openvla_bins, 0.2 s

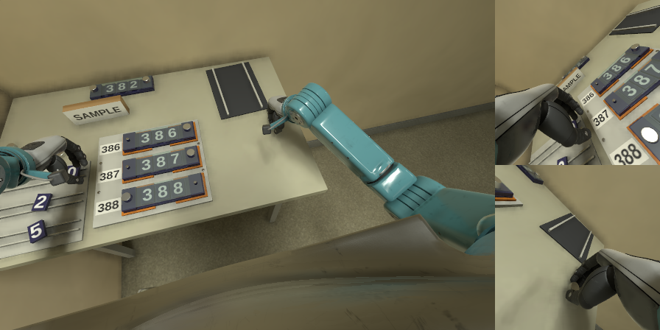R 82 -116 674, 0 46 89, -24 -86 45, 16, tips 15 32 124, 21 61 125, 4 63 125. L -381 13 513, 0 47 88, 25 85 -46, 30, tips 15 -24 124, 21 -69 125, 4 -70 126. Base. Camera 556, 0 -47 -88

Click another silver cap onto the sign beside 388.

128 124 119 128 128 128 2 128 128 128 128 128 128 128 128 128 128 128 128 128 128 128 78 128 128 128 128 128 128 128 128 128 128 128 128
